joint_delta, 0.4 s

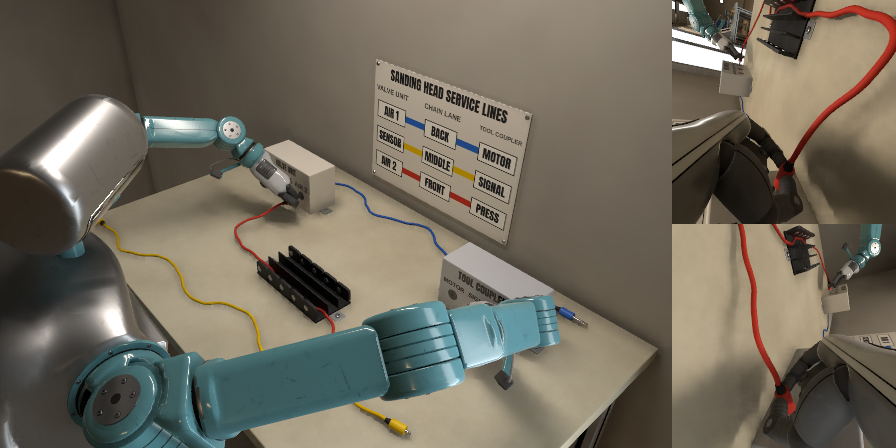R joints -52 145 29 64 9 42 47, 698 -287 31, 53 1 -85, -3 100 0, 4, tips 18 33 106, 18 59 108, 6 45 63. L joints 111 52 -108 71 136 -43 -101, 683 310 33, 53 2 -85, -5 100 0, 3, tips 16 -33 107, 19 -58 108, 6 -45 63. Torso joints 170. Base. Camera 27 -692 774, 51 65 -56, 78 -62 0

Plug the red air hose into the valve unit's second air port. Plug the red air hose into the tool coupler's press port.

R489508505476503510501496t501516491i504483489m500500500 L495490506480503494494497t502481489i505521485m500500500 B500500500
